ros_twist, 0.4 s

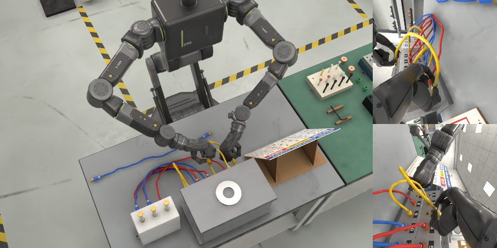R 572 -171 173, 71 18 -68, 1 96 27, 3, tips 16 34 106, 18 59 109, 6 45 63, -10 43 56, -22 42 51. L 573 -49 67, 71 4 -71, -5 100 1, 3, tips 17 -34 106, 20 -59 108, 6 -45 63, -10 -43 56, -22 -42 51. Base. Camera 1173 -534 1745, -45 19 -87, 41 91 -1

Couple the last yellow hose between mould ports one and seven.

right_twist: {linear: {x: 0.000, y: -0.001, z: -0.029}, angular: {x: -0.01, y: 0.00, z: 0.04}}
right_gripper: {position: 0.000}
right_thumb: {thumb_x: 0.000, thumb_y: -0.007, thumb_z: 0.003}
right_index: {index_x: -0.002, index_y: 0.006, index_z: 0.003}
right_middle: {middle_x: 0.000, middle_y: 0.000, middle_z: 0.000}
right_ring: {ring_x: 0.000, ring_y: 0.000, ring_z: 0.000}
right_little: {little_x: 0.000, little_y: 0.000, little_z: 0.000}
left_twist: {linear: {x: 0.029, y: -0.004, z: -0.018}, angular: {x: -0.01, y: 0.01, z: -0.06}}
left_gripper: {position: 0.000}
left_thumb: {thumb_x: -0.001, thumb_y: 0.015, thumb_z: 0.010}
left_index: {index_x: -0.003, index_y: -0.014, index_z: 0.012}
left_middle: {middle_x: 0.000, middle_y: -0.003, middle_z: -0.003}
left_ring: {ring_x: 0.000, ring_y: 0.000, ring_z: 0.000}
left_little: {little_x: 0.000, little_y: 0.000, little_z: 0.000}
cmd_vel: {linear: {x: 0.000, y: 0.000}, angular: {z: 0.000}}
